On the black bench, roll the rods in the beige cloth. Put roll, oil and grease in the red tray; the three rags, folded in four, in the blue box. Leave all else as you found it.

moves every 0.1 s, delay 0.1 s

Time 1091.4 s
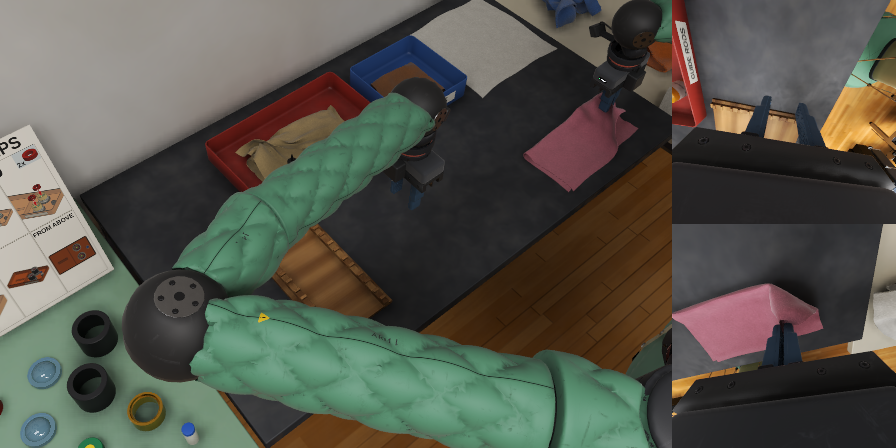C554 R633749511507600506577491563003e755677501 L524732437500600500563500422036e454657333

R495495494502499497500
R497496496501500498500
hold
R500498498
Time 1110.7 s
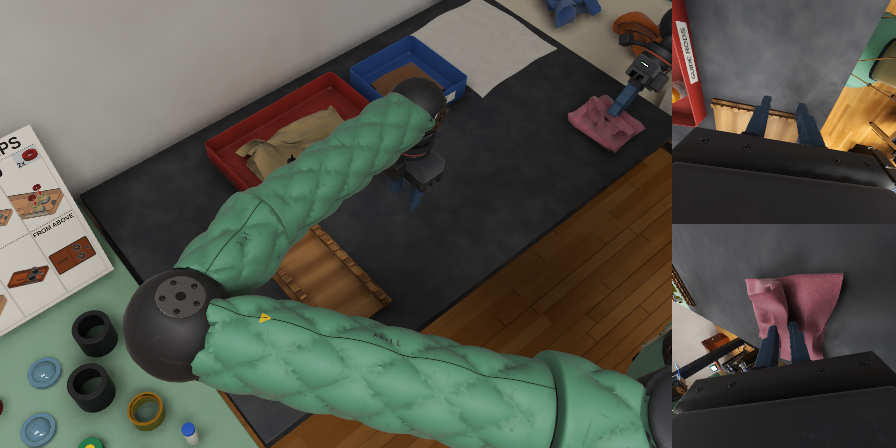C554 R643762518448574458552567553015e777682482 L524732437500600500563500422036e454657333

R504497502
R503497501
hold
hold
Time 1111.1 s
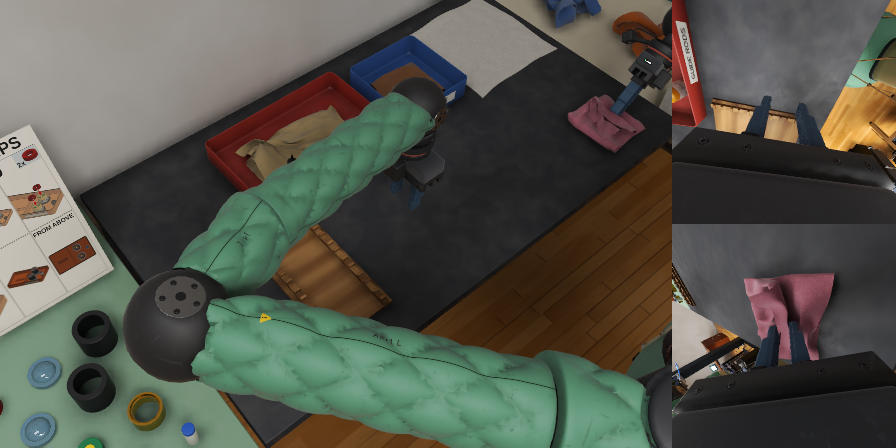C554 R644761519448574458552567553015e778682482 L524732437500600500563500422036e454657333

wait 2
R500499499
R502498500
R504498502
R505498504
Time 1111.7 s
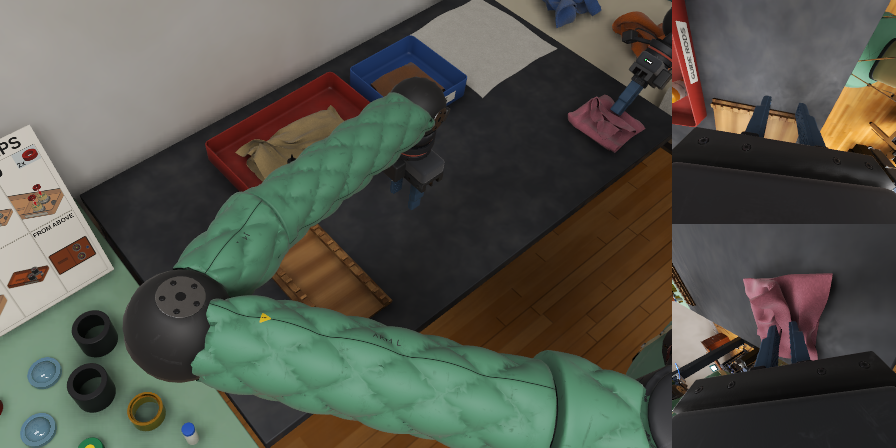C554 R645761519448574458552567553015e778682482 L524732437500600500563500422036e454657333

R507498505
R508497505
R508497505501500499500
R508496505
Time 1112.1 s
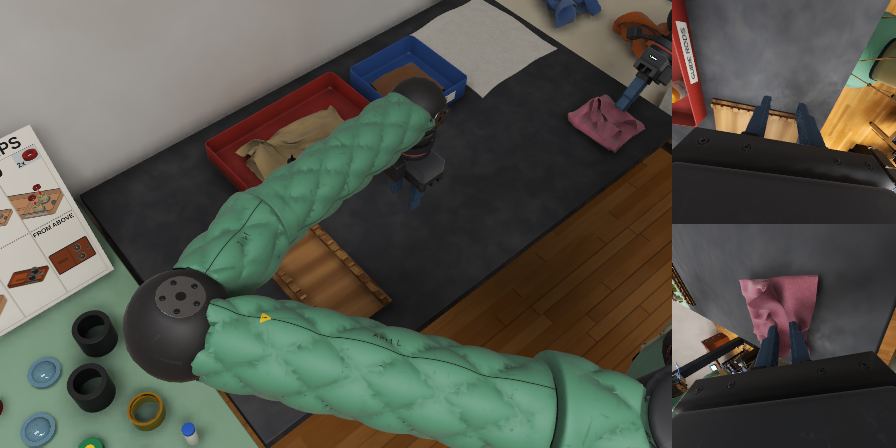C554 R648761522448574458552567553015e779682481 L524732437500600500563500422036e454657333

R507494505502500498500
R507493505503500497500
R506491504503500496500
R505490504503500496500
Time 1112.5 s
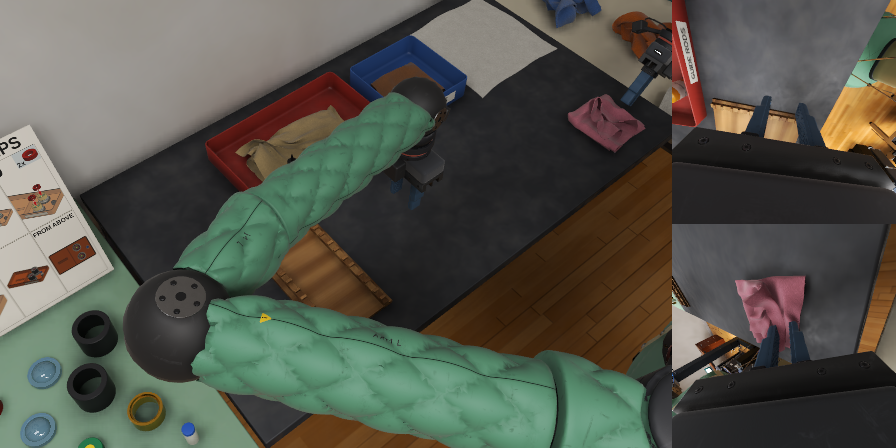C554 R651759525451578461555563555015e780681479 L524732437500600500563500422036e454657333

R504490503504500496500
R504490503504500496500
R504491502503500496500
R504492502503500496500
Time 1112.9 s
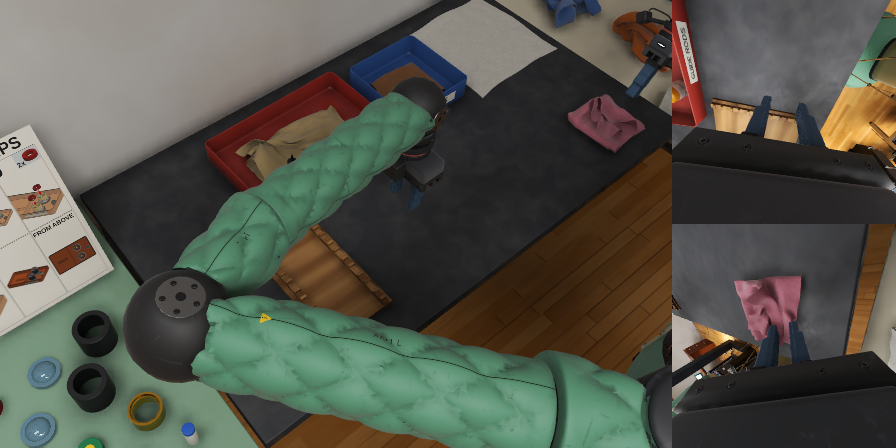C554 R653755527455582465558557558015e781680479 L524732437500600500563500422036e454657333

R502494501502500497500
R501495500
hold
hold
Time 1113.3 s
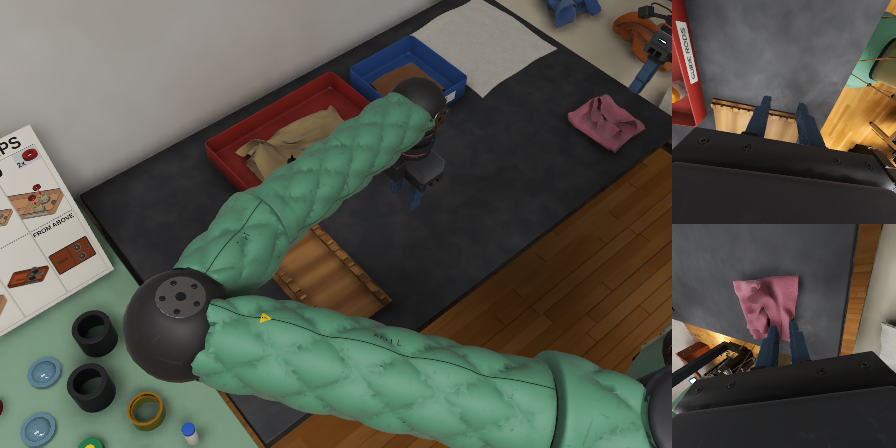C554 R654753527458585467560553559015e781680478 L524732437500600500563500422036e454657333

hold
R499498498502498499528
R498498497503496499500
R496497495504493499500
R494496493505491499500
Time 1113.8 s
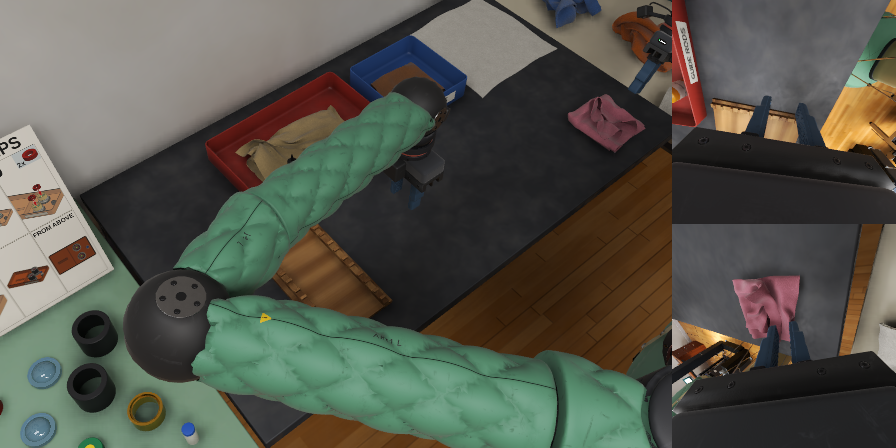C554 R653753527461586467558551563036e780680479 L524732437500600500563500422036e454657333

R492496492507488499500
R492496492508487499500
R492495492509486499500
R491495492509486499500e489498512
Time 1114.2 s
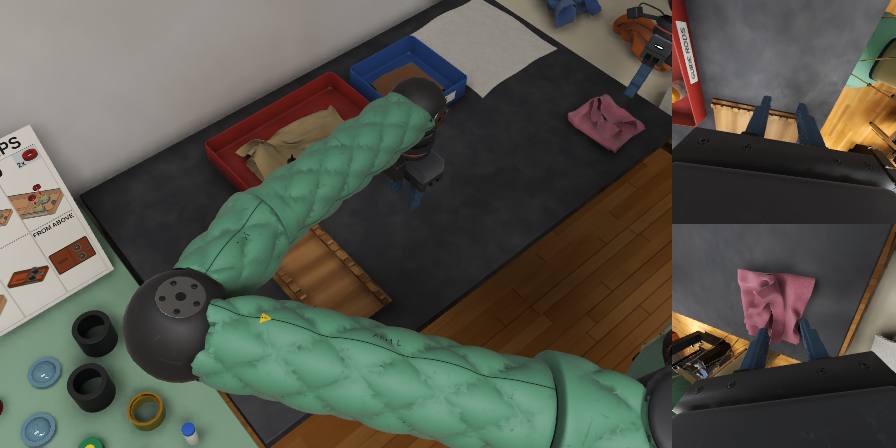C554 R650752524468590470546542578043e778680482 L524732437500600500563500422036e454657333

R491495492508486499500e487498514
R491495491508486498500e487499513
R492496492509486498500e489501511
R491495492509486499500e488500512
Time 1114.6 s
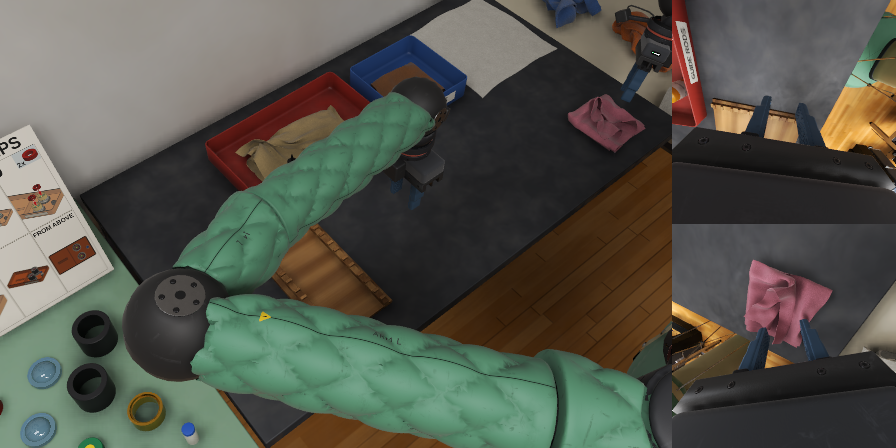C554 R647751521475593475531532589043e775680485 L524732437500600500563500422036e454657333

R491495492508486499500e488499512
R491496492508486498500
R490496491508486498500
R490498491507486499500
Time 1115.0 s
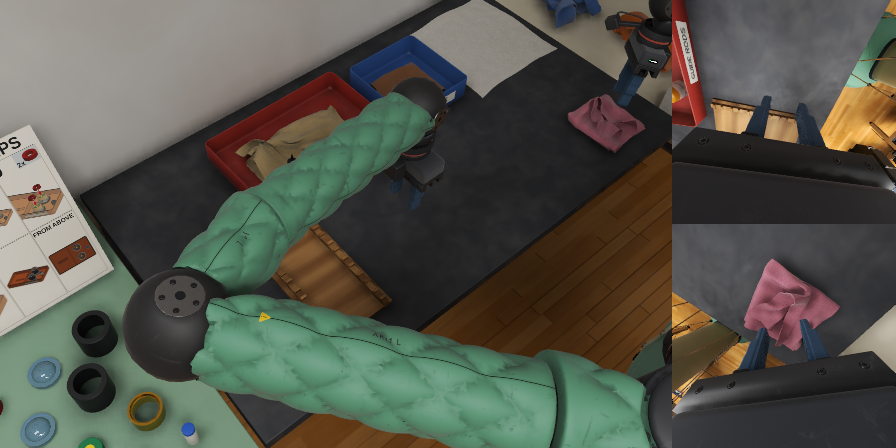C554 R643750518482597483511520597043e772679488 L524732437500600500563500422036e454657333

R490500491506485499500
R490502490505485498500
R489503489505484497500
R489504489505484497500
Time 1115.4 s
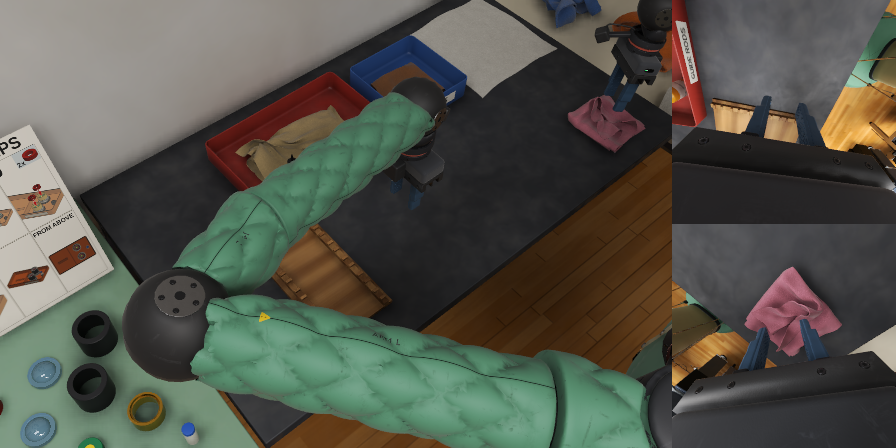C554 R638750515487598488489510599043e767679492 L524732437500600500563500422036e454657333

R489503490504485498500
R489503490504485498500
R489504489504484497500
R489504489504484497500
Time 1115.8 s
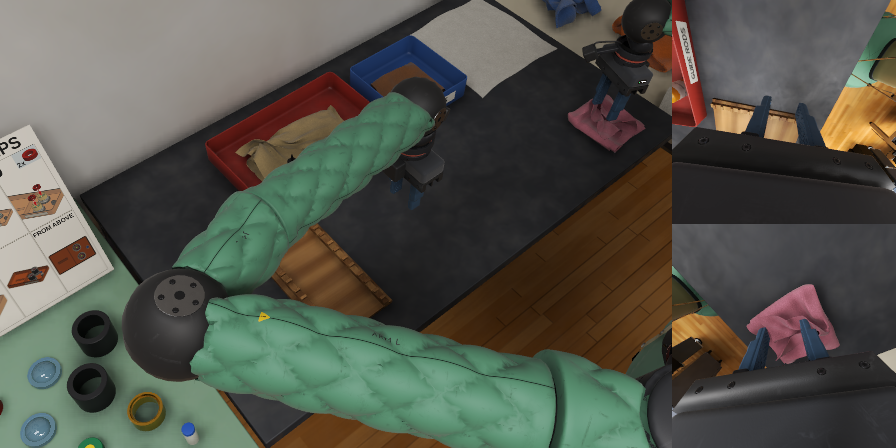C554 R633753511493599492466505594043e761680496 L524732437500600500563500422036e454657333

R489503490504485498500e479497514
R489504491504486498500e480498513
R491507492504488498500
R494511493503490498500
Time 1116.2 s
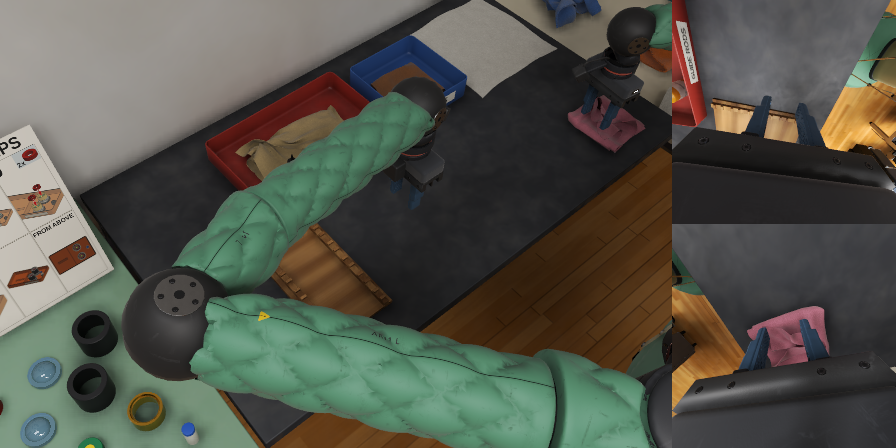C554 R628755507498600498445501583043e754679501 L524732437500600500563500422036e454656333

R497511496
R500511498501498500500
R503509500
R505507502500500500500
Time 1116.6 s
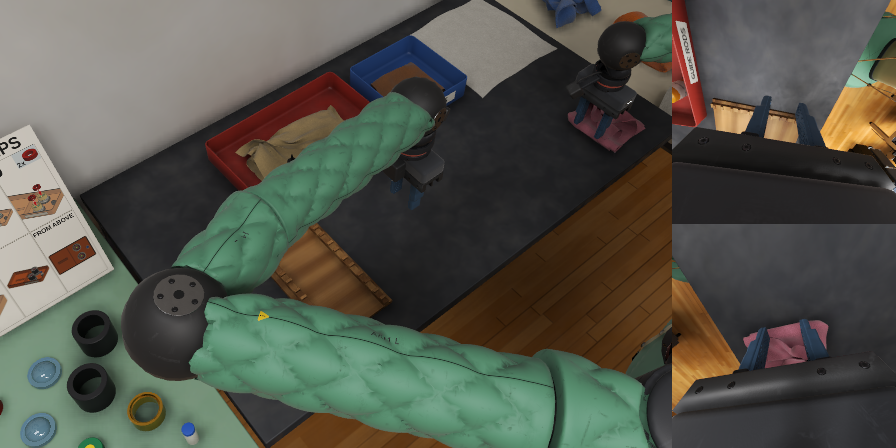C554 R627761506500600500437500578043e751681503 L524732437500600500563500422036e454656334

R506504504
R507502506
R508500506
R509500506
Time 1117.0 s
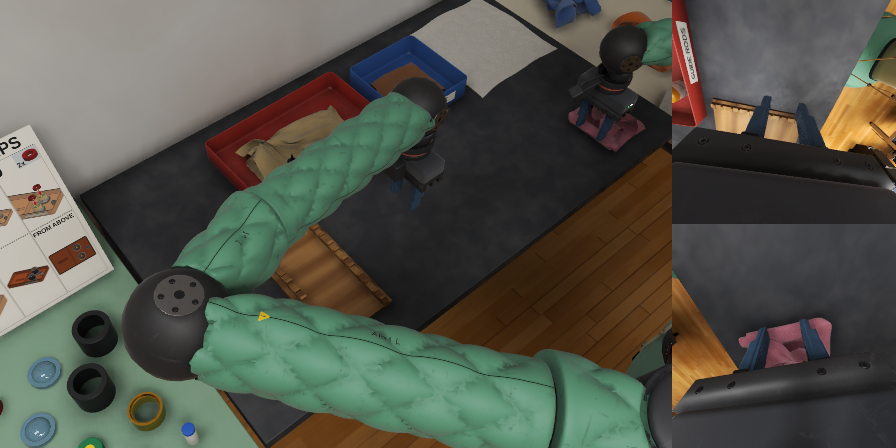C554 R630764508500600500437500578043e754682501 L524732437500600500563500422036e454656333

R510500506
R509500506
R509499506
R510499507
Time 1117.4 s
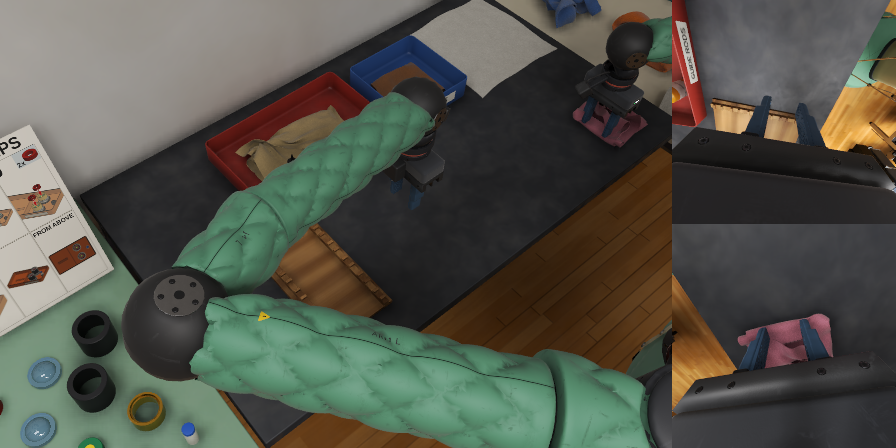C554 R633764511500600500437500578043e756682500 L524732437500600500563500422036e454656333

R510499506
R509499506
R509499506
R509499506
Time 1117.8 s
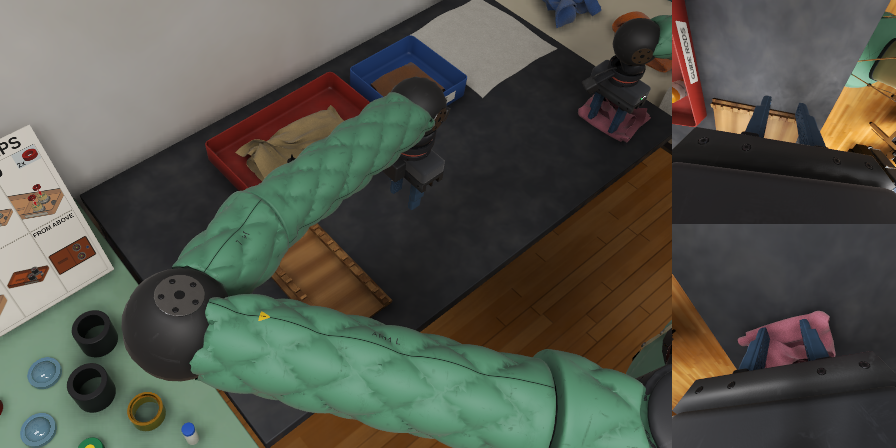C554 R638764514500600500437500578043e760682497 L524732437500600500563500422036e454656333

R509499506
R509498506
R509498506
R510498506
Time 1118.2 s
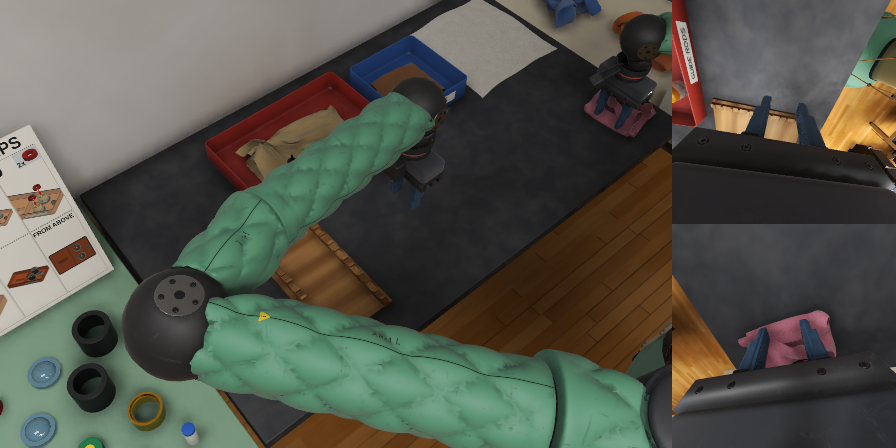C554 R642764518500600500437500578043e763682495 L524732437500600500563500422036e454656333

R510497506
R509497506
R509497506
R509497506
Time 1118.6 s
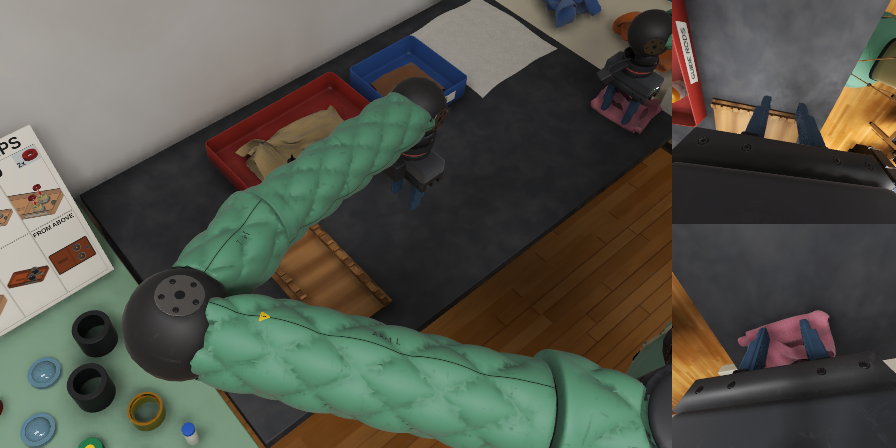C554 R647764521500600500437500578043e767681492 L524732437500600500563500422036e454656333

R509496506
R509495506
R509493506
R510492507
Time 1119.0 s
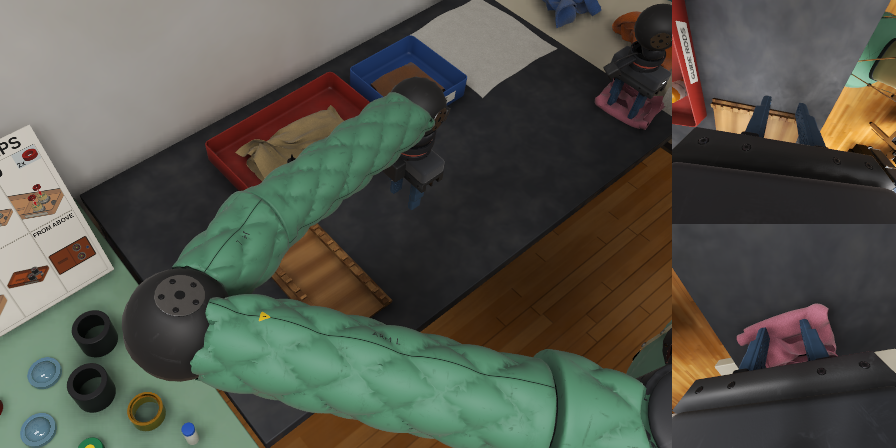C554 R650763524500600500437500578043e769681490 L524732437500600500563500422036e454656333

R510491507
R510490507
R509490506
R507492505
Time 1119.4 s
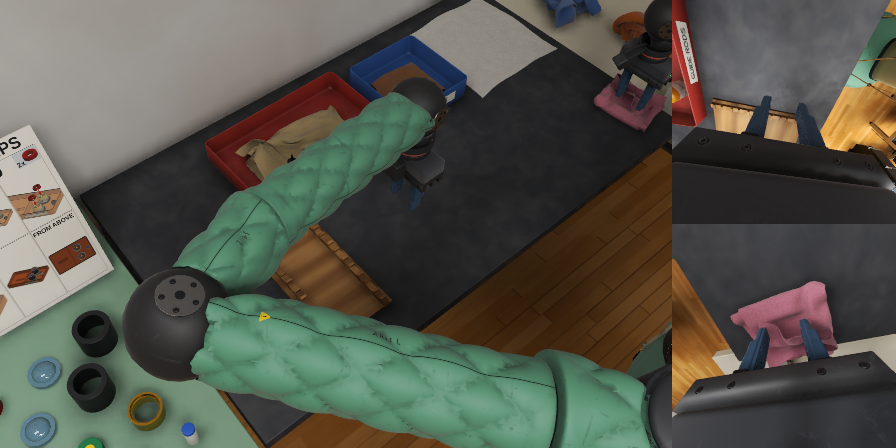C554 R655760528500600500437500578043e772680487 L524732437500600500563500422036e454656333

R505494503
R503495501
R502497500
hold
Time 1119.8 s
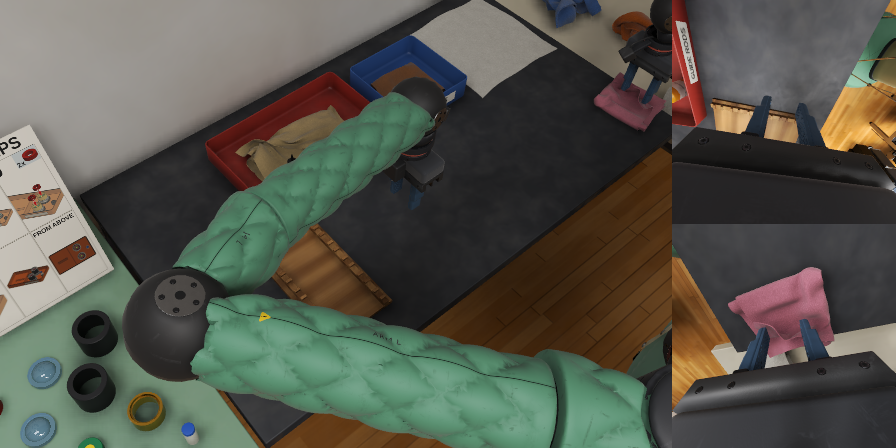C554 R657758530500600500437500578043e774680486 L524732437500600500563500422036e454656333

hold
hold
R499498498500502500500
R499497498500504500500
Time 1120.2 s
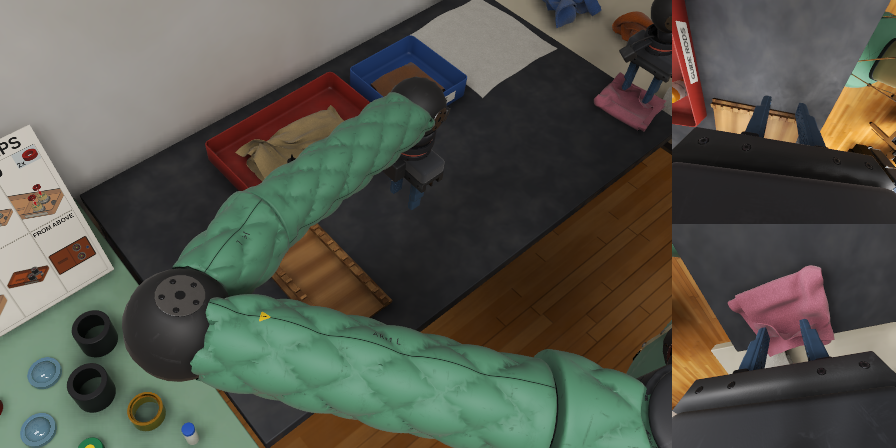C554 R657758530500600500438500578043e774680486 L524732437500600500563500422036e454656333

R499496497500507500500
R498496497500511500500
R497495497500514500500
R497494497500515500500
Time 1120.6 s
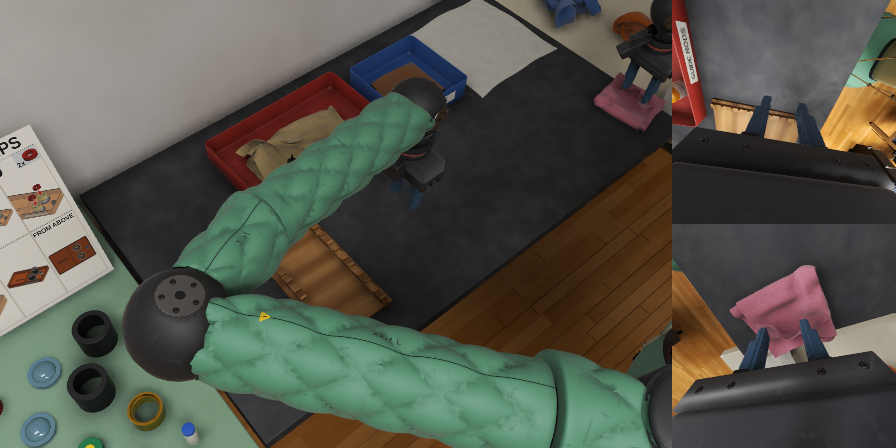C554 R656757529500600500448500586043e774680486 L524732437500600500563500422036e454656333

R497494497500516500500
R497495496500517500500
R497495496500516500500
R497495496501516500500
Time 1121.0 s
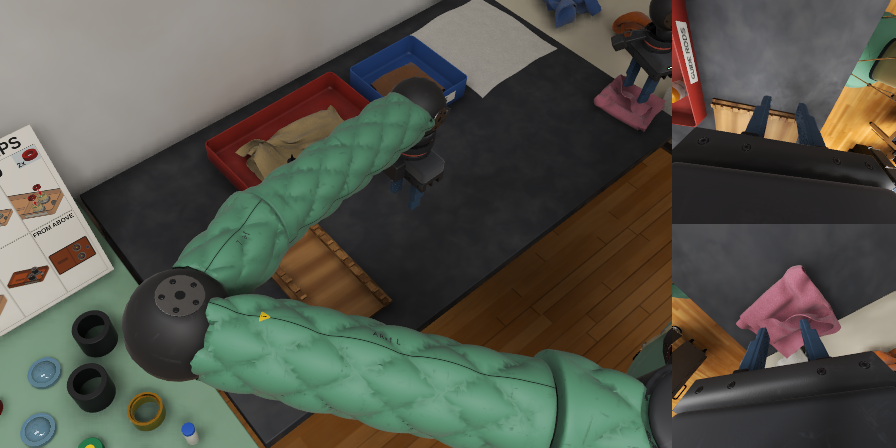C554 R655755528500600500471500596043e773680486 L524732437500600500563500422036e454656333

R497496496501517500500
R497497496500517500500e493498507
R496498496500516500500e492498508
R496498496501516499500e493499508
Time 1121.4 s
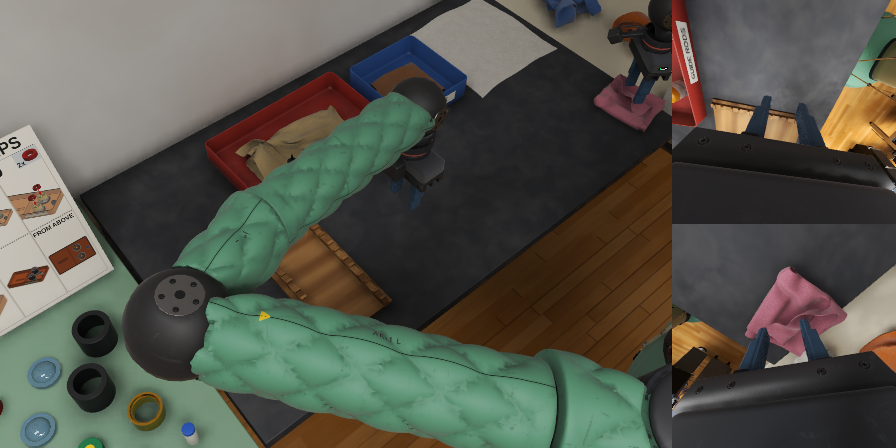C554 R654754527500600500496500600043e772680487 L524732437500600500563500422036e454656333

R496499495501516499500
R495499495501516500500
R496500496500516500500
R496499496500516500500
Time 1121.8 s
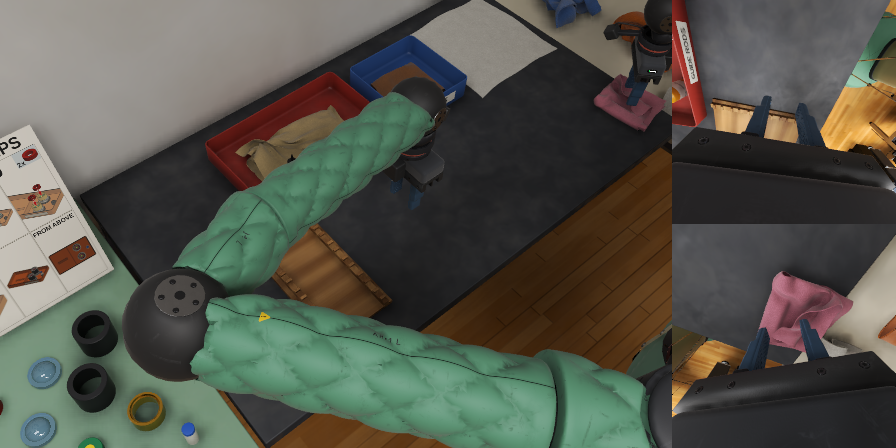C554 R652755525501600501524499597043e771679488 L524732437500600500563500422036e454657333

R496499496501516500500
R496499496501516499500
R496500495501517499500
R496501495501516500500
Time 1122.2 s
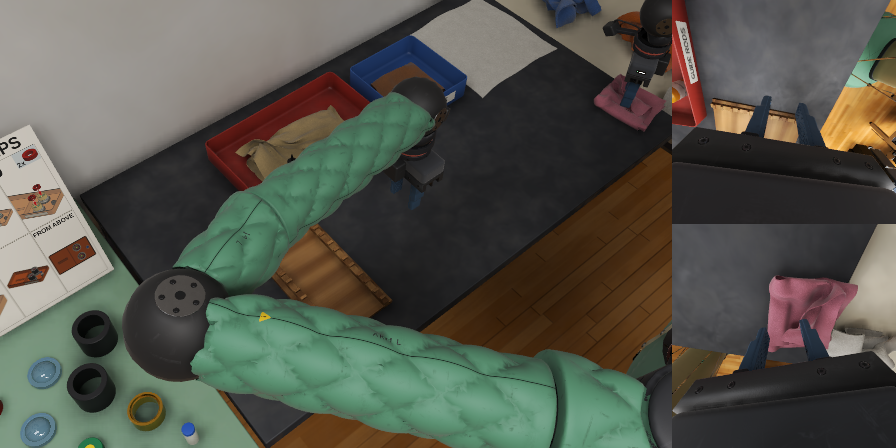C554 R650755524502600502544498590043e770680490 L524732437500600500563500422036e454657333

R496503495501516500500
R496505496501516500500
R497505496501514500500
R497504496501512499500
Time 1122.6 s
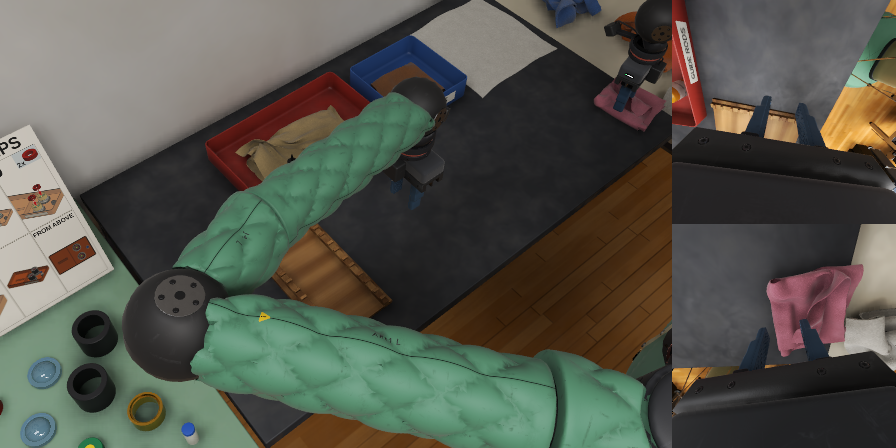C554 R648758523503600503566496575043e768680491 L524732437500600500563500422036e454657333

R497503497501509499500
R499501498500505500500
R500499498
hold
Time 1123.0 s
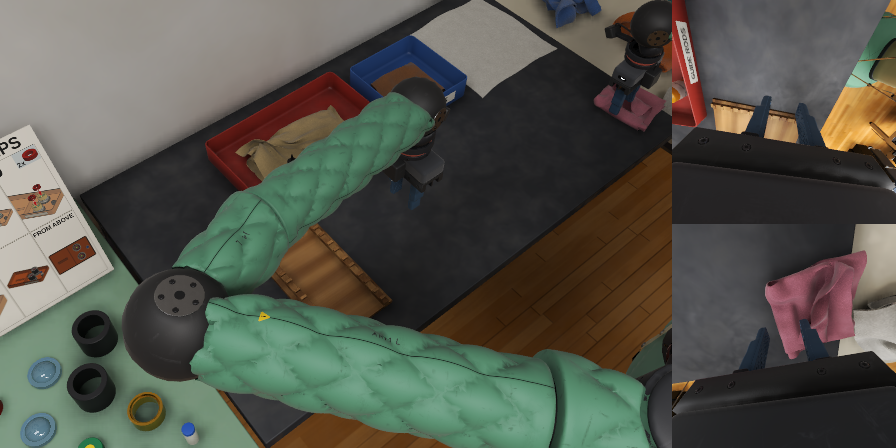C554 R648759522504600503573496568043e767681492 L524732437500600500563500422036e454657333

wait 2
R500500499
R500502500
R500504501
R501506501
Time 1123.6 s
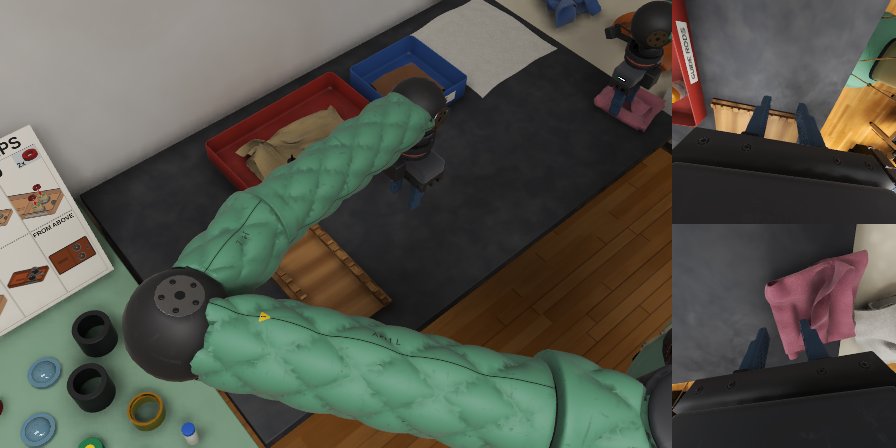C554 R648760522504600502573496568043e767681492 L524732437500600500563500422036e454657333

R501507501
R501507501e493498506
R500506500e494499505
R500505500e494501505
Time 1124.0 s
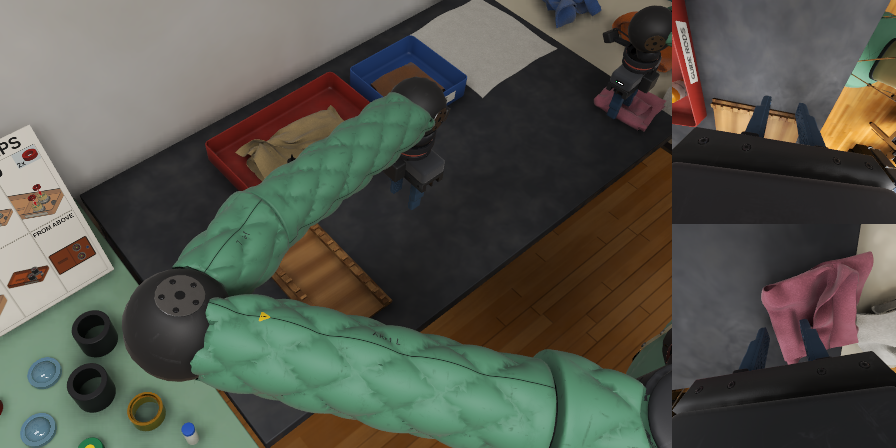C554 R648764524504600502573496568043e766681493 L524732437500600500563500422036e454656333

R500505499
R500503499
R500501498
R500500498
